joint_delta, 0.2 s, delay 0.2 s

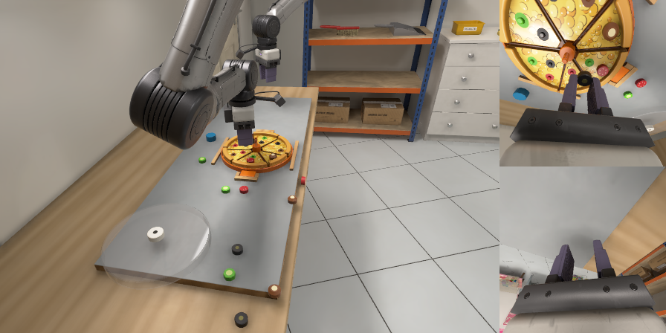R joints -5 69 -52 126 35 -65 18, 208 -341 127, -1 0 -100, 64 -77 0, 35. L joints 25 30 -94 118 22 -87 113, 178 69 88, 0 0 -100, -34 94 0, 20. Torso joints 582. Base. Camera -70 800 495, 26 -80 -54, -96 -27 -6

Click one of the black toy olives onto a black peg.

R501498500500500499500500 L424390489435426461598491 B500500500
